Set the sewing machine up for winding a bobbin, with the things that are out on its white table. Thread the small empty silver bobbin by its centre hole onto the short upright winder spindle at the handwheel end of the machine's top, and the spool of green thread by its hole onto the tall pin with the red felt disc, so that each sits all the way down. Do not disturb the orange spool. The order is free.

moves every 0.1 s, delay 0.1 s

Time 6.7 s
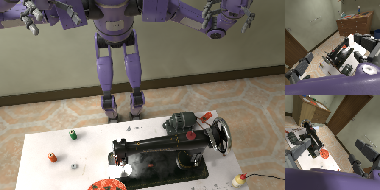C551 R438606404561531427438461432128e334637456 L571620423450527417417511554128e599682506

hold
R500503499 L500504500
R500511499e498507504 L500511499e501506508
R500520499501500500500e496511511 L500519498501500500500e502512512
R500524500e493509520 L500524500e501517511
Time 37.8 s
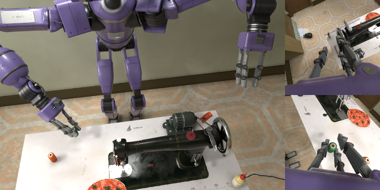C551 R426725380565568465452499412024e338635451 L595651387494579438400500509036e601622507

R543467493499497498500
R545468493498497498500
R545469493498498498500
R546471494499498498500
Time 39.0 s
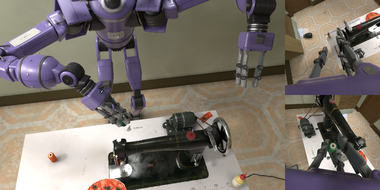C551 R486687371570564468459498409024e361656413 L595651386494579439400500509036e601622507

R548476490500501501500
R548477490499501501500
R547478490499501501500
R547478489500500501500
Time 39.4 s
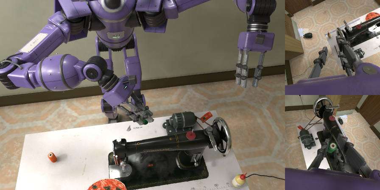C551 R507676366568566467459497409024e384655398 L595651386494579439400500509036e601622507

R548478487
R548479486500500501500e550484489
R547480486 Le501502499
R544481486499499500500
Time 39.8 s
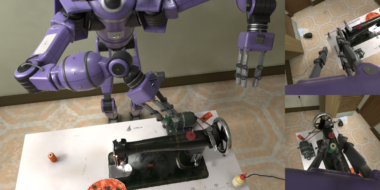C551 R528667361566567468459497409024e407650391 L595651386494579439400500509036e601621507

R536486488
R527488490
R517492493
R510495495
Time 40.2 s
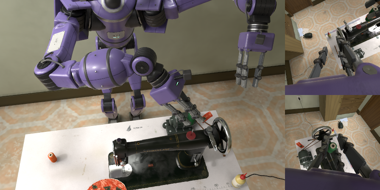C551 R545660356566568468460496408024e425645390 L595651386494579439400500509036e601622506

R505497497
R502499498500499500500
R501500500
hold
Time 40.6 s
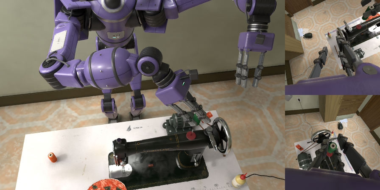C551 R548658355567567468460496408024e428644390 L595651387494579438400500509036e601622507

hold
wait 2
R499503498
R498506497
R498508496499501500500
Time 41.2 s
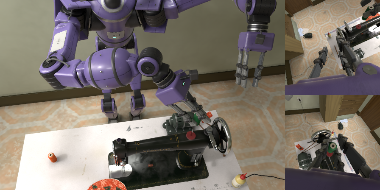C551 R548659355567567469461496408024e428644390 L595651387494579438400500509036e601622507

R498509496
R498509497
R499509499
R500508500
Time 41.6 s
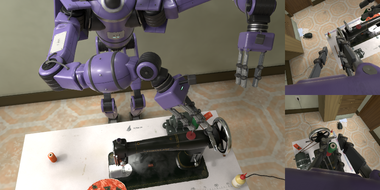C551 R547663353567567467460495409024e427647390 L595651387494579438400500509036e601622507

R500508500500500499500
R500510500
R499512500
R500516500
